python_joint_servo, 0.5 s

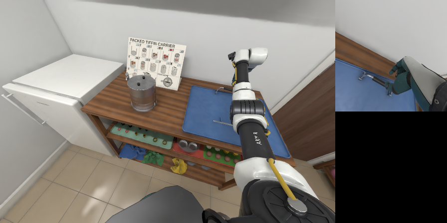R joints 70 48 44 13 -77 14, 529 -726 125, 0 0 -100, 64 -77 0, 14, tips 15 27 124, 15 67 126, 6 44 75, -10 40 66, -21 39 60. Torso joints 233. Base. Head -25 40. Camera 136 -41 507, 60 -32 -73, -42 -91 6
arm.servo_j([1.223, 0.837, 0.775, 0.225, -1.346, 0.247])
arm.gripper.move(0.014)
arm.move_thumb(0.015, 0.027, 0.124)
arm.move_index(0.015, 0.067, 0.126)
arm.move_middle(0.006, 0.044, 0.075)
arm.move_ring(-0.010, 0.040, 0.066)
arm.move_little(-0.021, 0.039, 0.060)
torso.move(0.233)
base.move(0.000, 0.000, 0.000)
head.move(-0.439, 0.699)

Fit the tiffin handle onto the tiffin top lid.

arm.servo_j([1.152, 0.851, 0.823, 0.266, -1.342, 0.275])
arm.move_thumb(0.014, 0.026, 0.125)
arm.move_little(-0.021, 0.040, 0.059)
